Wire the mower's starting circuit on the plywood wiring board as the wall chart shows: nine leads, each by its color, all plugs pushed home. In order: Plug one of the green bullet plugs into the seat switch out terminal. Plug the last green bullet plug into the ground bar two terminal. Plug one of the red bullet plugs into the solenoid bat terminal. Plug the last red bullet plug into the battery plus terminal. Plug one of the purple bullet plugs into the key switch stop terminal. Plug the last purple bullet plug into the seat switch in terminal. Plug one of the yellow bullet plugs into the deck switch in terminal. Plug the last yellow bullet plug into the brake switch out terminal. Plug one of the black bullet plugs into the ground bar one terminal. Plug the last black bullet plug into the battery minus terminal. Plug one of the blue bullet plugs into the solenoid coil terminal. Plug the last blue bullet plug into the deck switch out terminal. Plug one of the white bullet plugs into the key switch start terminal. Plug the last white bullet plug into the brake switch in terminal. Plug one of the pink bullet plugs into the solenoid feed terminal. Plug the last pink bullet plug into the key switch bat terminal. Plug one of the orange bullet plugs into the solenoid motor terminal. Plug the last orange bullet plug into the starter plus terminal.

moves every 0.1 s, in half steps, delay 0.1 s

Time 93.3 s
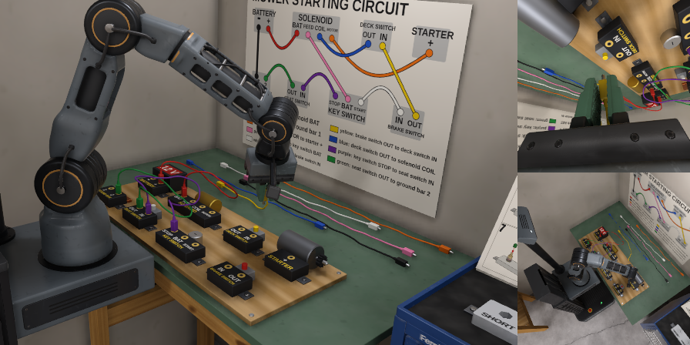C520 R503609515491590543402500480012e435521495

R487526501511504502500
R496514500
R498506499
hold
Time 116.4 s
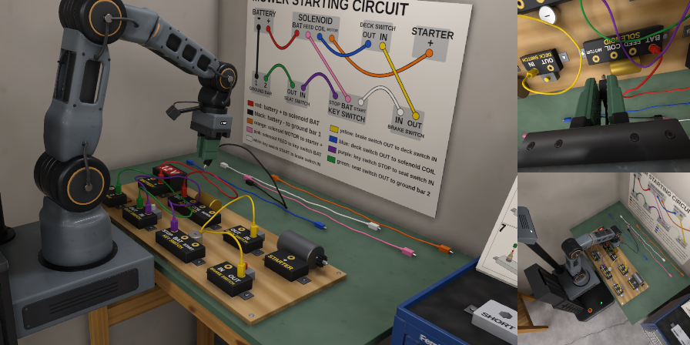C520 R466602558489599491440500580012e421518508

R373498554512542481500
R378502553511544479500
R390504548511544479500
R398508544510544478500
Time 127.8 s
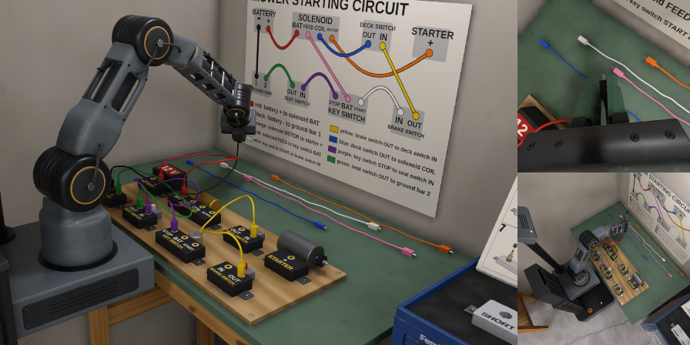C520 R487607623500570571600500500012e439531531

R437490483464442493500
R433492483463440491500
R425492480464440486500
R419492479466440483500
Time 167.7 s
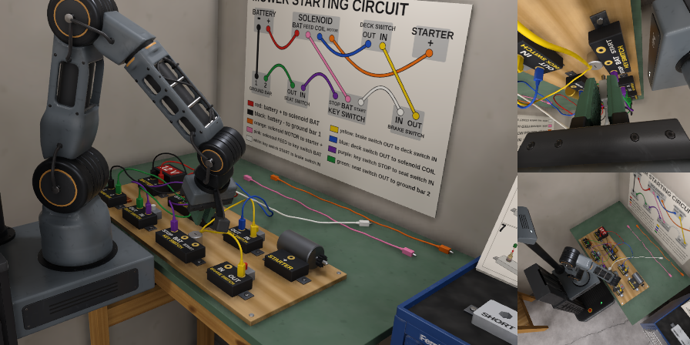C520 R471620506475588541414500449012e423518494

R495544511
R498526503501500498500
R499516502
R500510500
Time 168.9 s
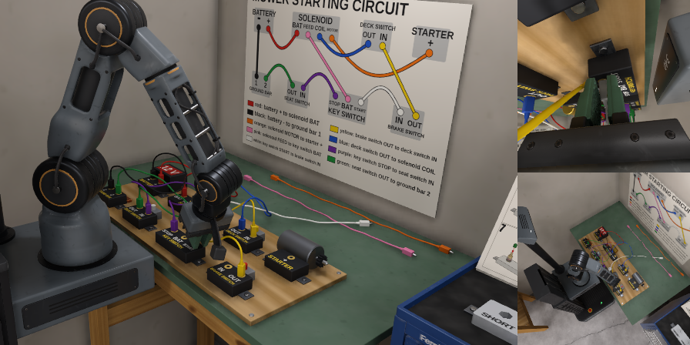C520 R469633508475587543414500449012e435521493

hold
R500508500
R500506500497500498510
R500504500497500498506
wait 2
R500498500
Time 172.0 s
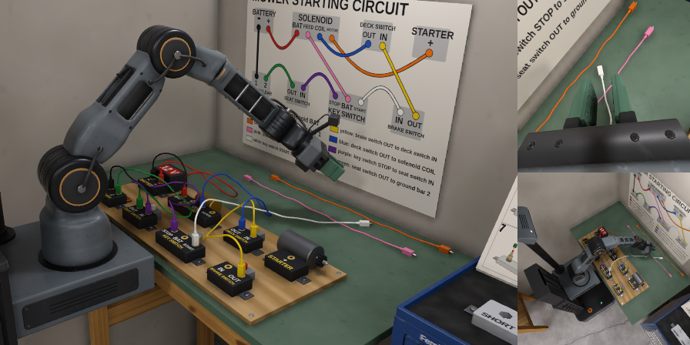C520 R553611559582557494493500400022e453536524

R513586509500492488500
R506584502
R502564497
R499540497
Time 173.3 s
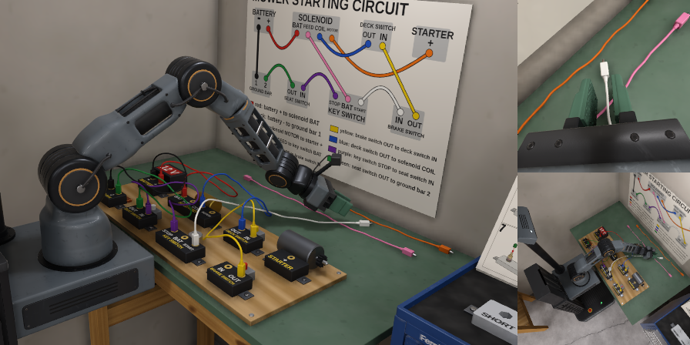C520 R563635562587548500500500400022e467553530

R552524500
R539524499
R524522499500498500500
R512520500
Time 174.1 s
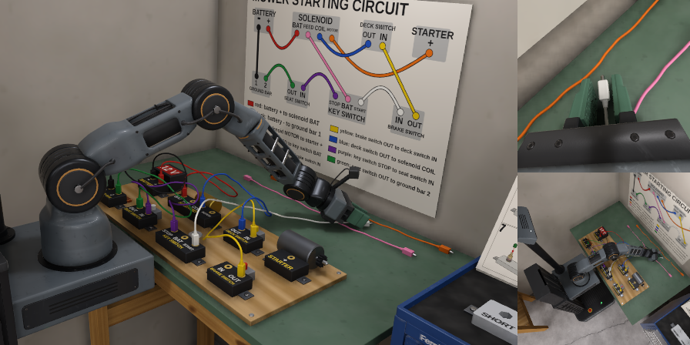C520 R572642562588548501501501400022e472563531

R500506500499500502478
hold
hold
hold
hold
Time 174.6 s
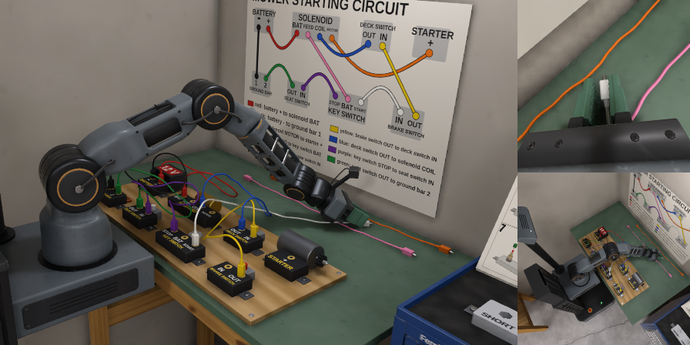C520 R572642563588548501501500400013e472563531

hold
hold
hold
R500494496
R500478496
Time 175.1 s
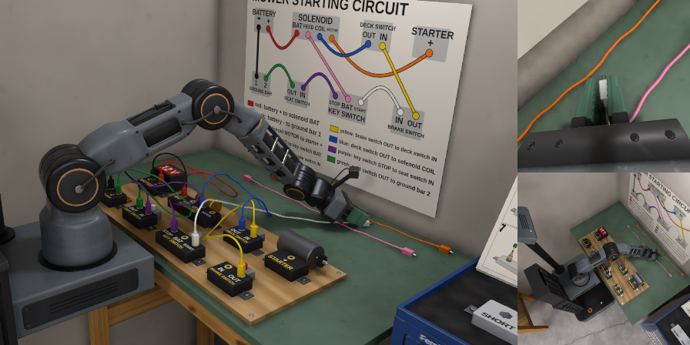C520 R572642562587549501501500400012e472563531

R501448498
R500424500
R500400500500502500500
R496388495499504502500
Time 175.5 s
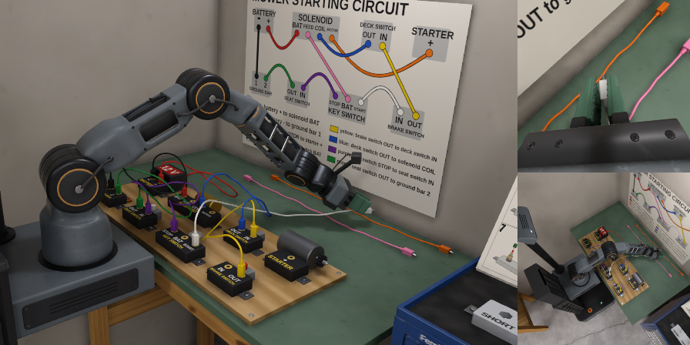C520 R572627562587549500500500400012e468554528

R487400487501514510500
R477422473501524520500
R464448460503534528500
R453464448506544535500
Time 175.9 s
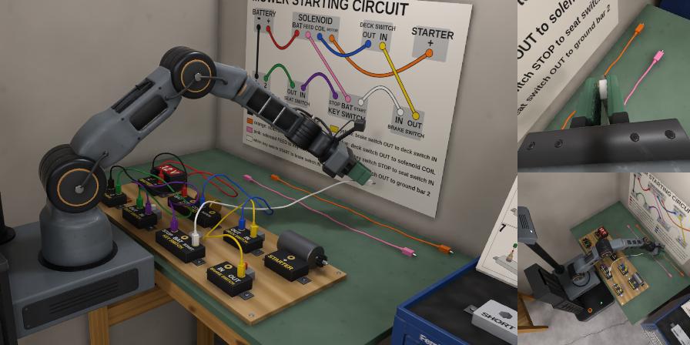C520 R569611558582557490488500401012e463546526

R442478439510550540500
R435486432515554543500
R424490422520556544500
R413490413522556540500
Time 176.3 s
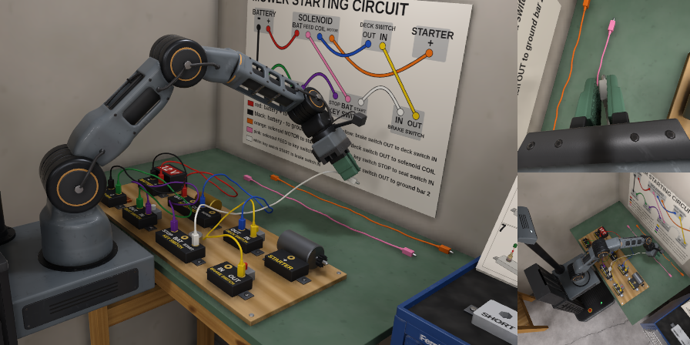C520 R556606545555579472454501411012e458539522

R403490407525552535500
R397492401527550532500
R394492399528550530500
R394492399528550527500
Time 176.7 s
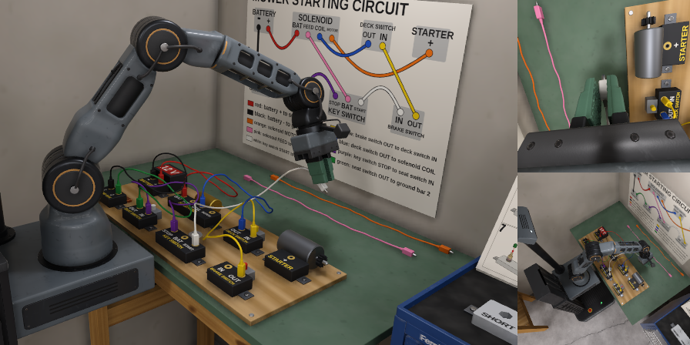C520 R533604523520595476422501438012e447528509

R396492402531548522500
R395494404533548519500
R399498406536550518500
R403506411540552516500
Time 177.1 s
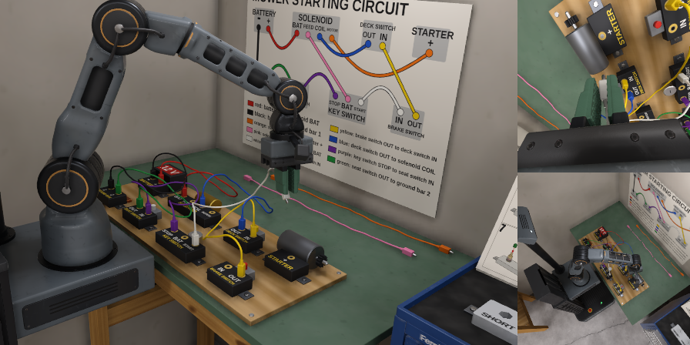C520 R511602503502600498405501469012e432520498

R412514422543554511500
R418518431543556506500
R427522439541554503500
R436524447540550500500
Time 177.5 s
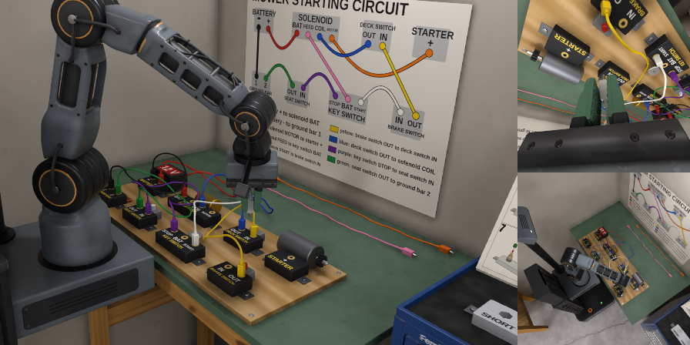C520 R496605490502597525400501503012e423518494

R449526458534542496500
R461526468525532495500
R475526479514520497500
R488524490507510500500
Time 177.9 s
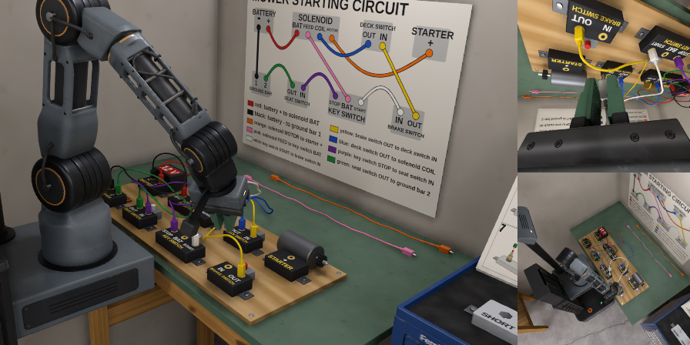C520 R485611481516588545405501532012e418517492

R497516498
hold
hold
hold
R502516504
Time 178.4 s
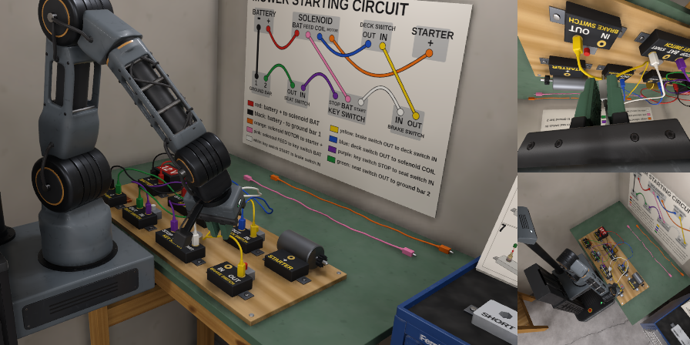C520 R485613481516587546406500533012e419517491

R504534512
R508558522
R508570524
R507562519
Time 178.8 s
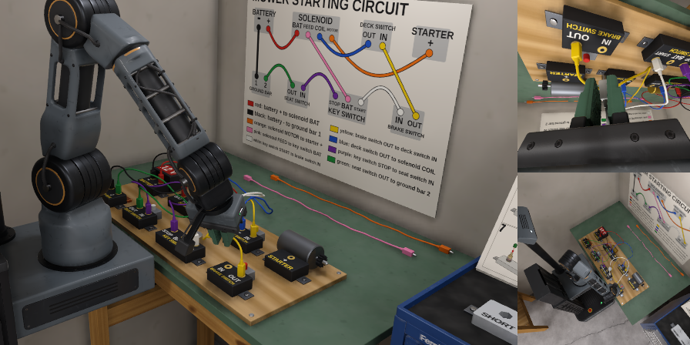C520 R486622484516587546406499533012e427519488

R503544509
R500526504
R499516502
R500512500
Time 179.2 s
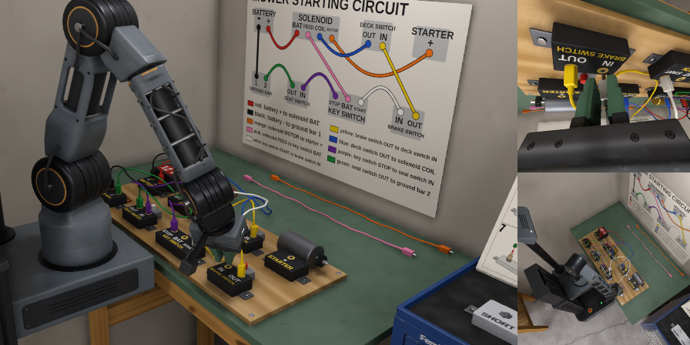C520 R487630486516587546406500533012e432520486

R500512500
R500514500
R500516500
R500518500
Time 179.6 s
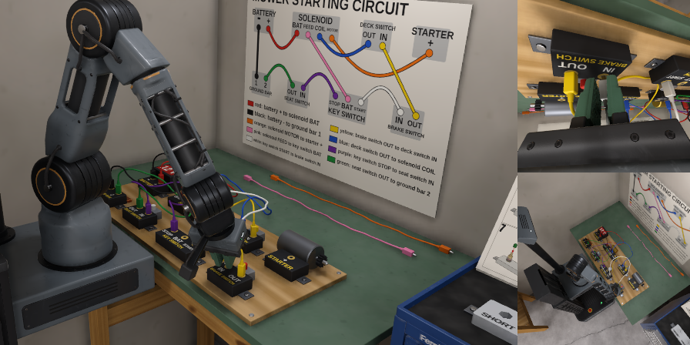C520 R487632486516587546406500533012e433521485

R500520500
hold
R500512500
hold
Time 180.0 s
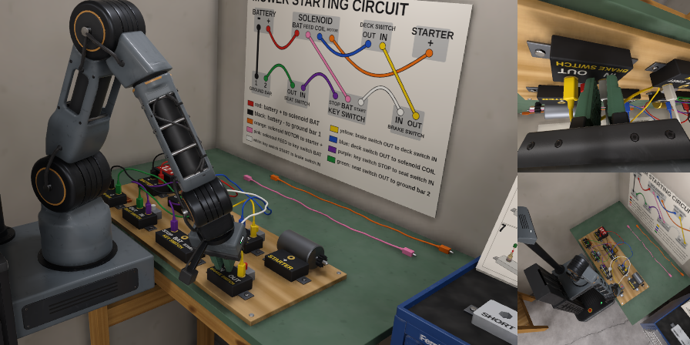C520 R487633486516587547406500533012e434522484

hold
R500508500
R500504500496500502510
R500504500497500501506
R500504500497500501500
hold
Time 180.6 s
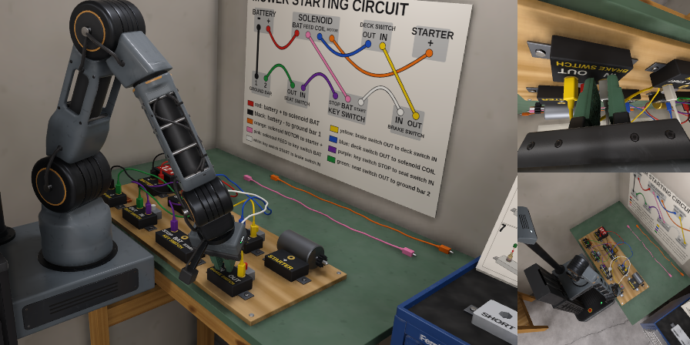C520 R487634486516587546406500533022e435522484

R500496500
R499488497
R497478493
R496458488
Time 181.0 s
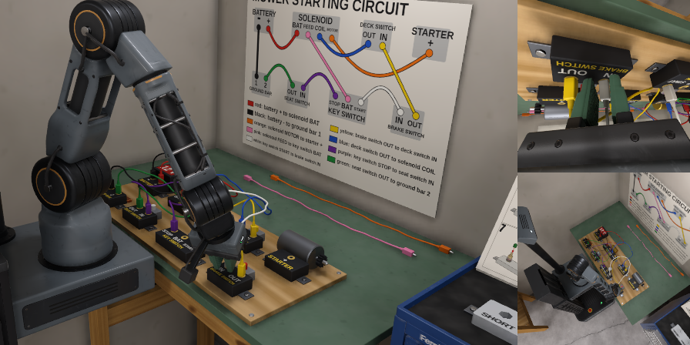C520 R487633486516588546406500533018e434521485

R499438487
R507420497494494501500
R521410509486488503507
R546418525471478508500
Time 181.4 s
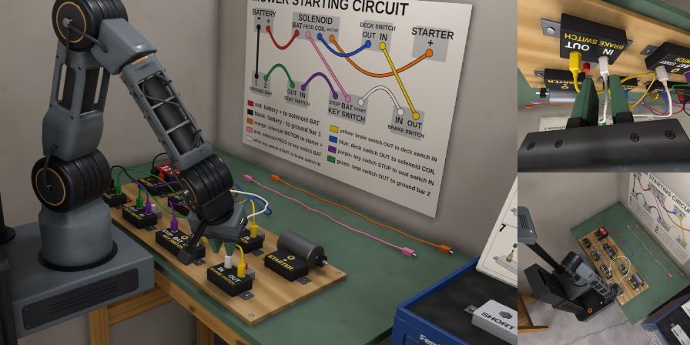C520 R487621484515588544405500532018e424518489

R568438534457468511500
R586454544449462510500
R595462549447460504500
R605474555450460501500
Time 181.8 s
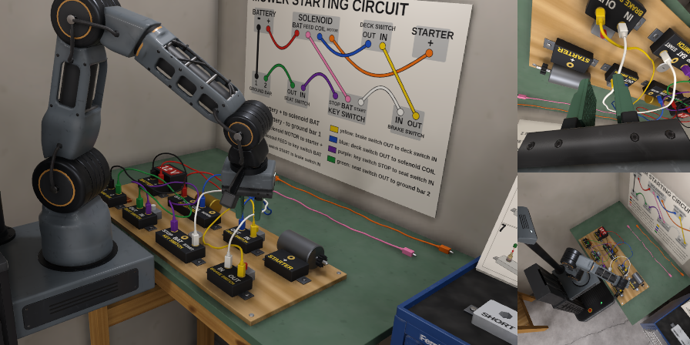C520 R499606490502598520401500511025e425518493

R611488557453464499500
R615500562457468494500
R617506566459468490500
R615510565462470490500
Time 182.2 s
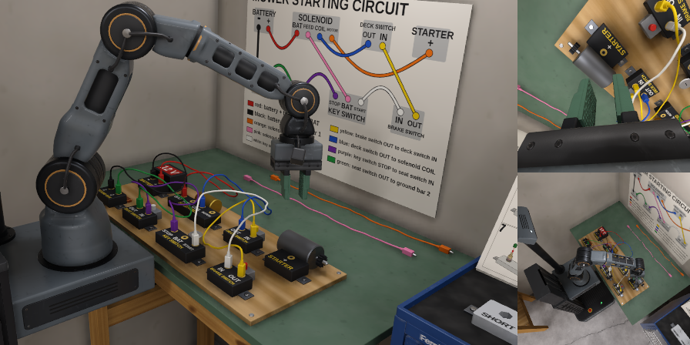C520 R523602502502599484401500484025e443524500

R616512563463470488500
R616514563460468484500
R618514564460466481500
R612518562457462477500
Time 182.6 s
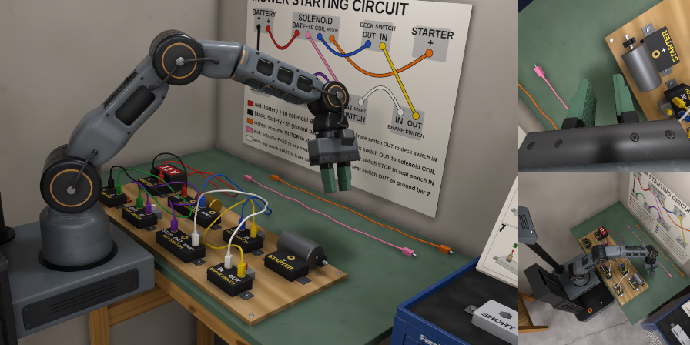C520 R547604516517590459407500462025e461538512

R604522557455460474500
R591528554456458469500
R581540547460460467500
R564566537469466471500
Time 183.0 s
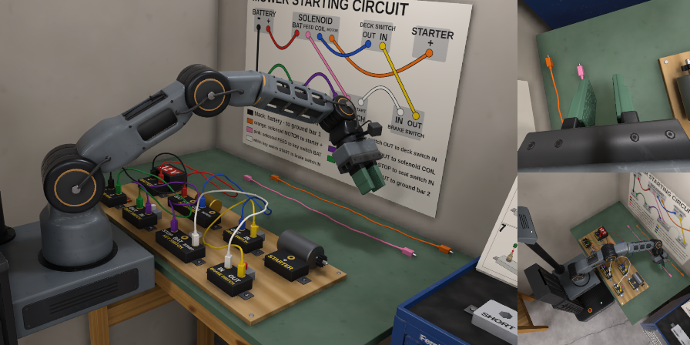C520 R571609530549564441423500436025e473560526

R544588524478476479500
R524592511489486488500
R509582501
R500560496
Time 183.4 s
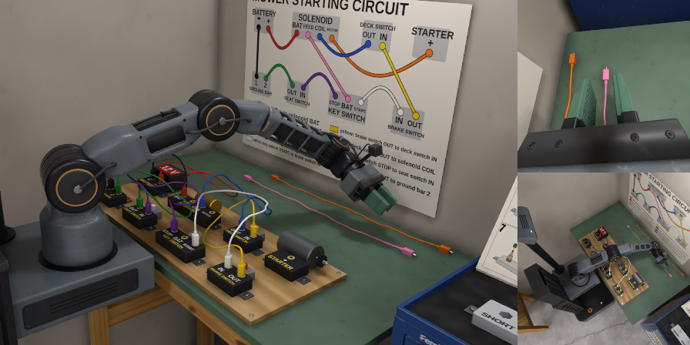C520 R579623536565548442433500426025e476570529

R499538494
R499518497
hold
hold
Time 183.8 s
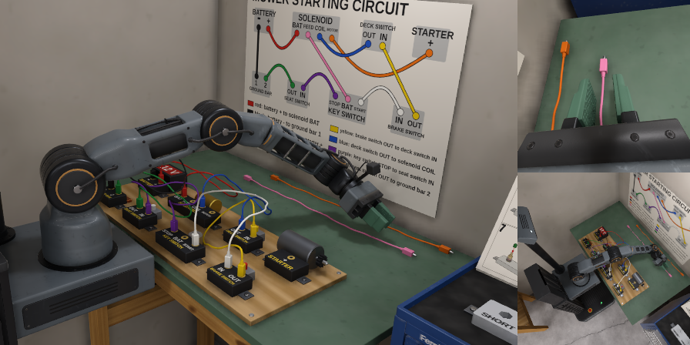C520 R579633535566548442434500425025e477575530

hold
R506502494
R512506489
R525514480
R534520472
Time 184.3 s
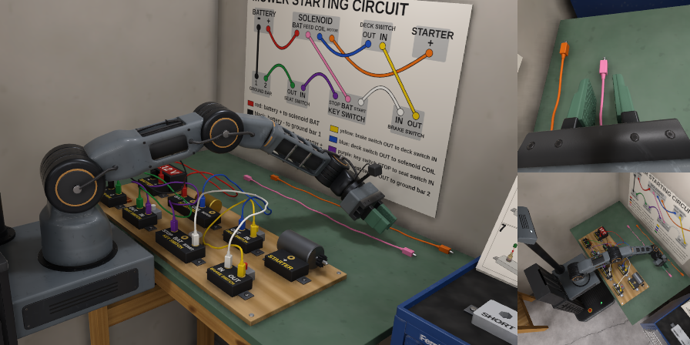C520 R581633534566548442434500425025e479578529

R541522467
R539522468
R531522475
R520524484
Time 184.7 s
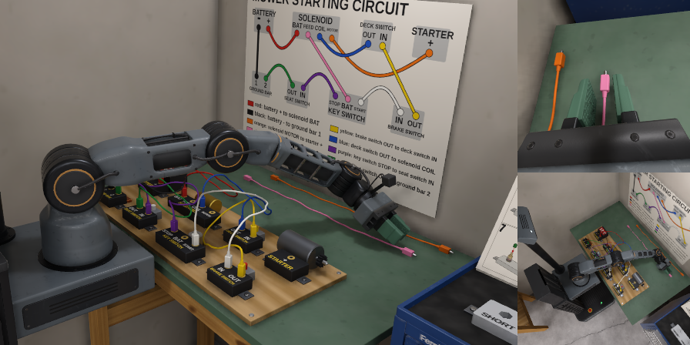C520 R589637528565548442433500425025e482587526

R509520494
R502516497
R500510500
R500504500
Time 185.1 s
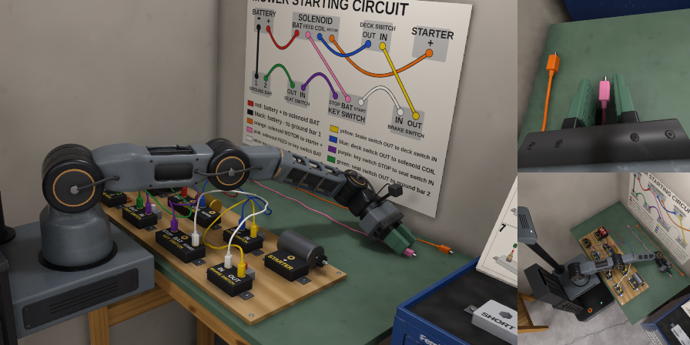C520 R591642525565548442434500425025e483595525

hold
R500502500499498502475
hold
R500502500500500500500
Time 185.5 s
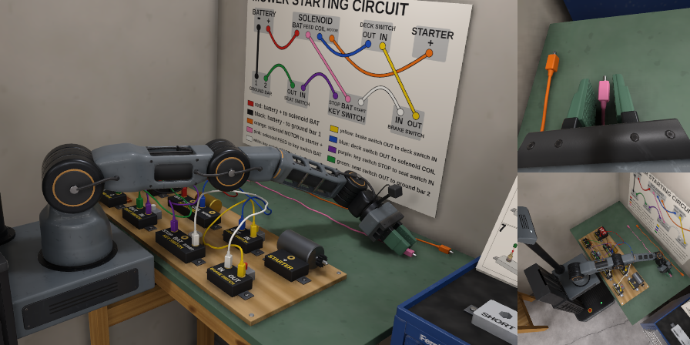C520 R591642525566548442434500425025e483595525

hold
hold
hold
hold
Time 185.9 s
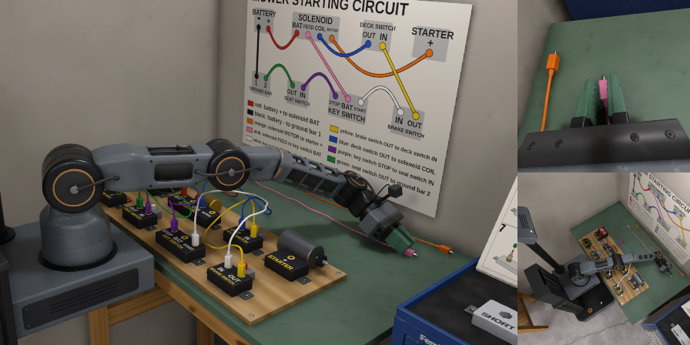C520 R591642526566548442434500425012e483595525

hold
R500492500
R500476500
R500448500
R500424500
R499400502
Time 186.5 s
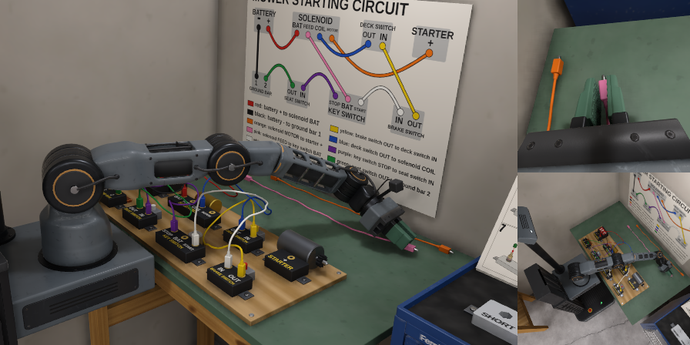C520 R591637526566548442434500425012e482590525

R490384501502506504500
R457390503510520511500
R423408505518536516500
R393444507526548522500
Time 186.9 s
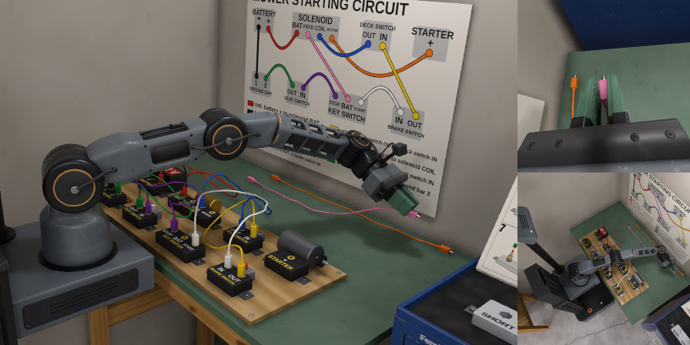C520 R585612526558554439428500431012e478571525

R376472511533556523500
R368488513535560520500
R366490516537558517500
R361490520539556513500
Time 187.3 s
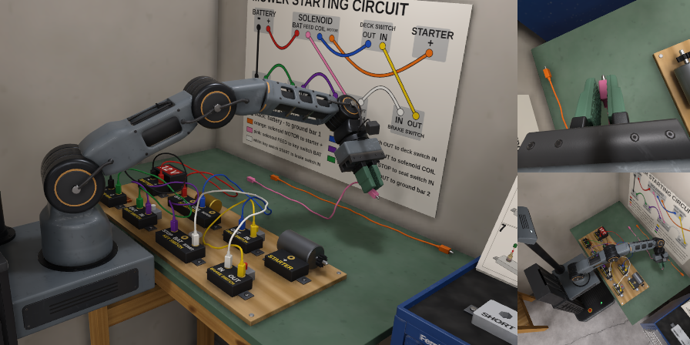C520 R560606528525574438407501464012e470554524

R359490523538556510500
R358492528536554507500
R359494531536552504500
R358492532536550499500
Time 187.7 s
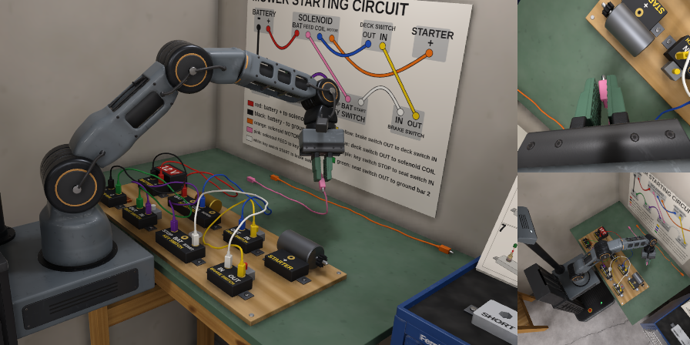C520 R534604533502588453400501497012e460540520

R364492534534548496500
R363494536533548493500
R365494537531548492500
R364494538532548487500
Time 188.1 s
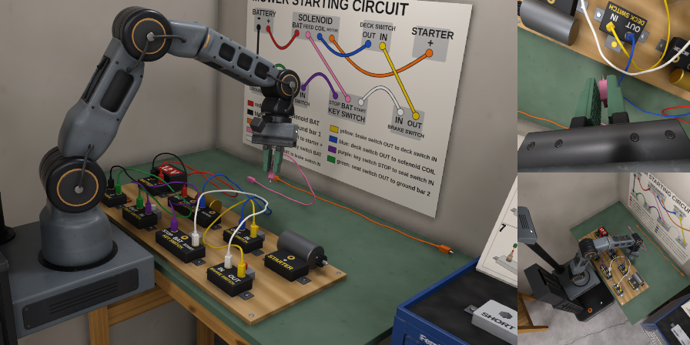C520 R501603541494598481407501536012e434522510

R370494540531548485500
R378500545532552480500
R393508548530554476500
R414514549527554477500
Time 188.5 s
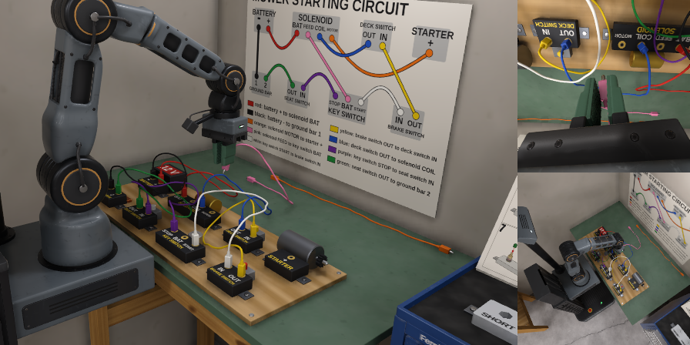C520 R478602548502600501423501563012e416517501

R431516548523550475500
R447516545518544476500
R456516538515538476500
R463514536514534478500
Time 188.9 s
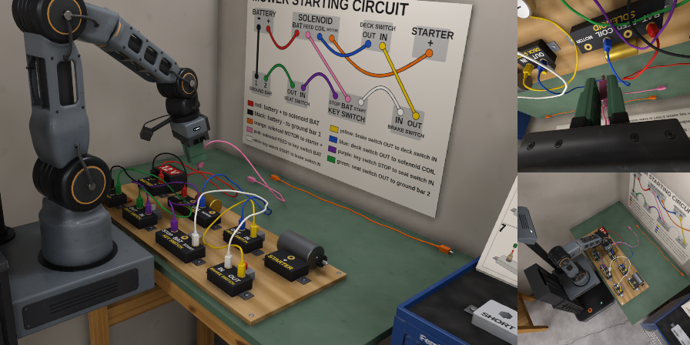C520 R462606559526596512454502589012e407517492

R467514533511532479500
R468520532507530481500
R471524527506528483500
R481524519505518489500
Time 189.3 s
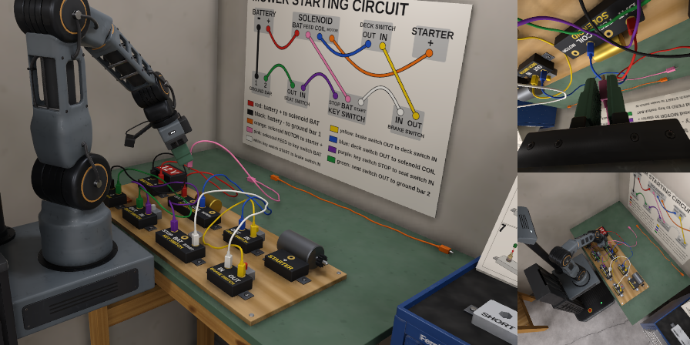C520 R456609564541590511472501596012e409517494

R492522509503508495500
R499514502
hold
R498500499
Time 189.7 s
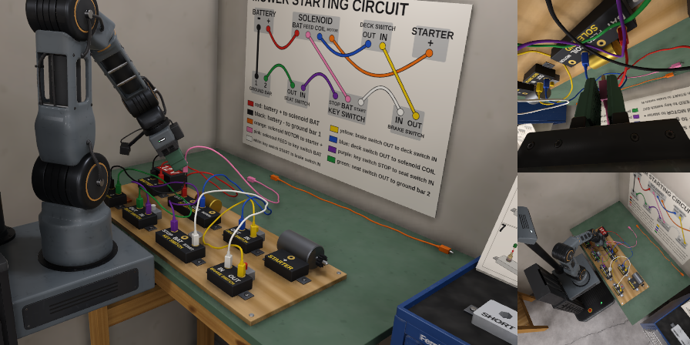C520 R453613567547588509481500598012e410517499

hold
R500502500
R504510500
R506520502
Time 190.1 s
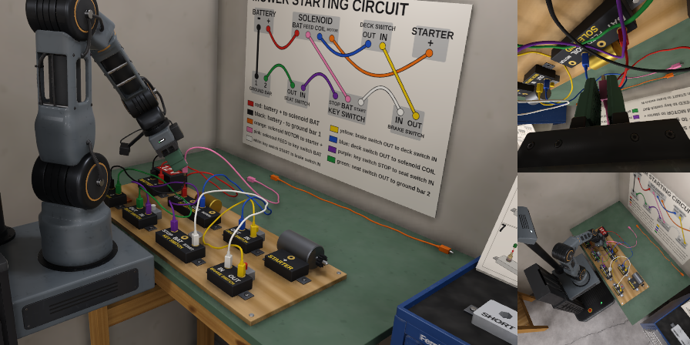C520 R453614567547588509481500598012e411517500

R511540502
R515554503
R516556505
R511548505
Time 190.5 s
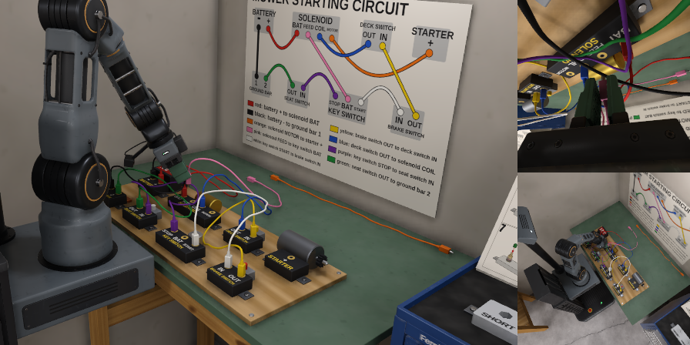C520 R456624568547588509481500598012e414518510

R504538500
R503530499
R509518497
R519508493
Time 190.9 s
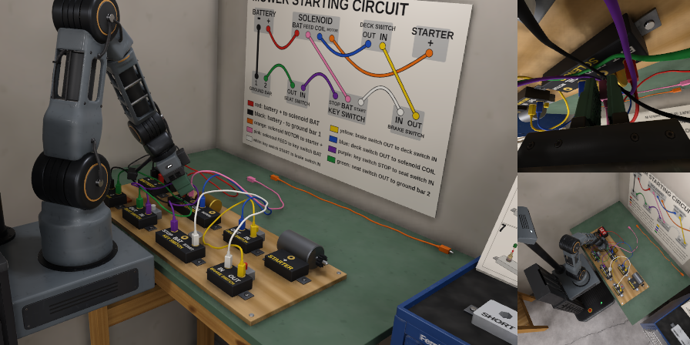C520 R457631568547588509481500598012e417519516

R524502492
R523498494
R517486496
R508472498
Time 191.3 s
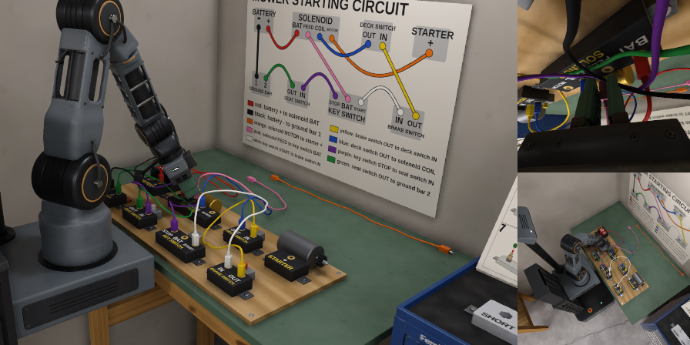C520 R462630566547588509481500598012e418519515

R491458499
R476450501
R466444502
R463446502
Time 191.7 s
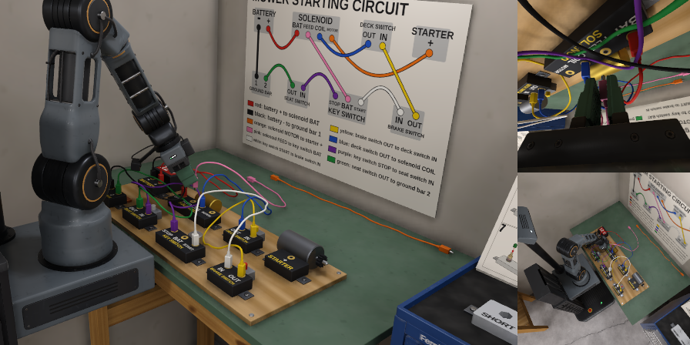C520 R459621566548588509481500598012e414518508

R472458503500502500500
R482474503
R492488502
hold
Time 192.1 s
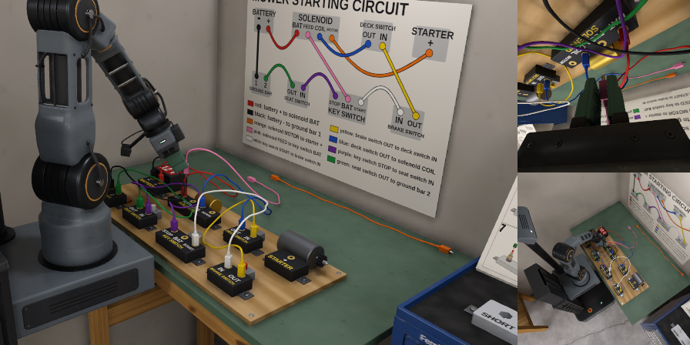C520 R453614567548588509482500598012e411517500

hold
hold
hold
R506516502
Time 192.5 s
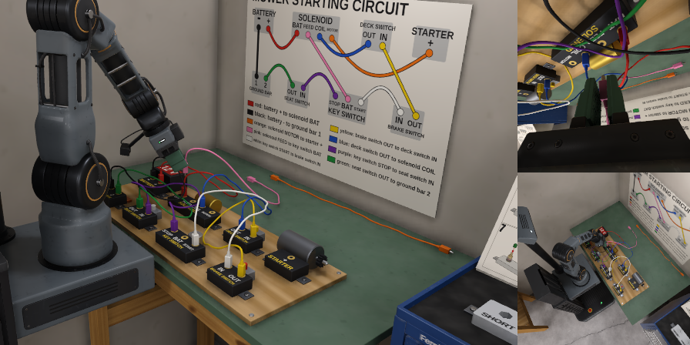C520 R453613567548588509482500598012e410517500

R512534503
R520558506
R524570503
R519562503
